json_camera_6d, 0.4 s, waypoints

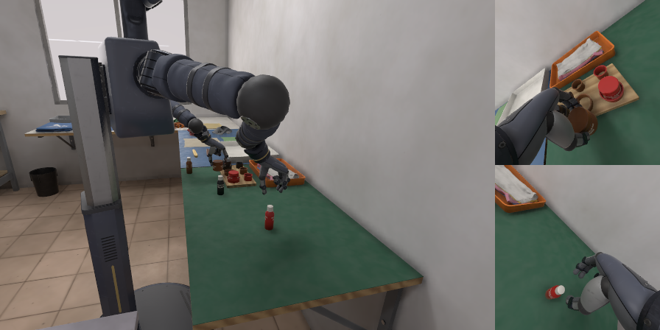R 85 83 891, -3 95 32, 90 -11 41, 44, tips 15 18 124, 23 76 125, 6 77 126, -10 40 66, -21 39 60. L -154 -12 1348, -2 95 32, -91 11 -41, 45, tips 15 -15 124, 24 -75 125, 6 -75 125, -10 -42 56, -22 -42 51. Base. Camera 522, 3 -95 -33
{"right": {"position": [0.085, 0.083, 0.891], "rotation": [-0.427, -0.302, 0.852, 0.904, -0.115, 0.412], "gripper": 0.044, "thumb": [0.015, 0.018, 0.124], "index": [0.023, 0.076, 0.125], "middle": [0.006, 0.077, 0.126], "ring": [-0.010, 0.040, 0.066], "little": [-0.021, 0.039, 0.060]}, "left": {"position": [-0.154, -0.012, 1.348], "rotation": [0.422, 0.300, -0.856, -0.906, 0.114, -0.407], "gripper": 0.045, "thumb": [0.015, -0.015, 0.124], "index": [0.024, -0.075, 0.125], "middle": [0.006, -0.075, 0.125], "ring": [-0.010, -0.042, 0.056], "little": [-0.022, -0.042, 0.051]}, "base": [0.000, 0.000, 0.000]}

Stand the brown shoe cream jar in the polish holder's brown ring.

{"right": {"position": [0.085, 0.083, 0.891], "rotation": [-0.427, -0.302, 0.852, 0.904, -0.115, 0.412], "gripper": 0.044, "thumb": [0.015, 0.017, 0.125], "index": [0.023, 0.077, 0.125], "middle": [0.006, 0.077, 0.125], "ring": [-0.010, 0.040, 0.066], "little": [-0.021, 0.039, 0.060]}, "left": {"position": [-0.117, -0.016, 1.367], "rotation": [0.423, 0.301, -0.855, -0.906, 0.116, -0.407], "gripper": 0.030, "thumb": [0.016, -0.038, 0.120], "index": [0.023, -0.064, 0.123], "middle": [0.006, -0.063, 0.122], "ring": [-0.011, -0.042, 0.056], "little": [-0.022, -0.042, 0.051]}, "base": [0.000, 0.000, 0.000]}
